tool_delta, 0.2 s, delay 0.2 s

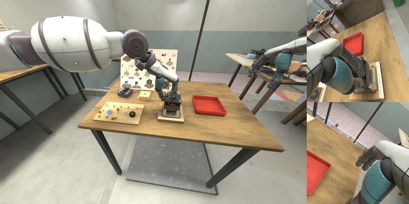R 489 199 426, 0 100 -1, 13 1 99, 90, tips 22 3 153, 34 113 155, 9 113 154. L 55 278 394, 0 100 1, -97 0 -23, 0, tips 22 -49 152, 34 -69 154, 9 -70 154. Base. Head 4 38. Camera 418, 0 61 79, 100 0 0

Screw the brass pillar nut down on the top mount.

R500500500500500500501t500500500i500500500m500500500 L497500499499501577500t500493497i499505498m500503499 B500500500
